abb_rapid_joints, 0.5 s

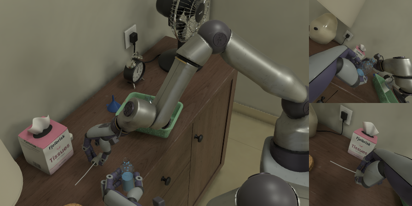R joints -14 48 103 -104 36 135, 669 -103 52, 16 16 -97, 86 -51 6, 17, tips 16 34 137, 24 69 138, 5 67 137, -11 28 72. L joints 6 42 120 -71 -59 88, 559 50 153, -11 -98 -19, -99 12 -6, 31, tips 17 -26 137, 24 -73 138, 6 -74 138, -14 -72 134. Camera 473 698 933, 1 -77 -63, -100 1 -2
T_ROB_R: MoveAbsJ [-13.8,47.7,102.5,-103.8,35.7,135.1], vmax, fine, tool0;
T_ROB_R: g_MoveTo 17.3;
T_ROB_R: Set_thumb [16.4,34.3,136.5];
T_ROB_R: Set_index [24.1,69.1,137.7];
T_ROB_R: Set_middle [5.5,67.1,137.4];
T_ROB_R: Set_ring [-11.0,27.9,71.9];
T_ROB_L: MoveAbsJ [6.1,41.8,120.3,-71.0,-59.1,88.3], vmax, fine, tool0;
T_ROB_L: g_MoveTo 30.8;
T_ROB_L: Set_thumb [17.1,-26.1,136.6];
T_ROB_L: Set_index [24.4,-72.9,138.2];
T_ROB_L: Set_middle [5.5,-73.8,137.9];
T_ROB_L: Set_ring [-13.7,-72.4,133.7];

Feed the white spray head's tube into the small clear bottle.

T_ROB_R: MoveAbsJ [-20.7,35.4,110.3,-106.9,41.4,119.2], vmax, fine, tool0;
T_ROB_R: g_MoveTo 2.8;
T_ROB_R: Set_thumb [17.5,49.0,132.2];
T_ROB_R: Set_index [23.1,60.6,134.9];
T_ROB_R: Set_middle [5.5,60.4,134.5];
T_ROB_R: Set_ring [-10.9,28.1,71.2];
T_ROB_L: g_MoveTo 16.0;
T_ROB_L: Set_thumb [18.9,-56.1,127.6];
T_ROB_L: Set_index [23.4,-55.1,132.8];
T_ROB_L: Set_middle [5.5,-64.0,134.5];
T_ROB_L: Set_ring [-13.6,-67.7,132.4];
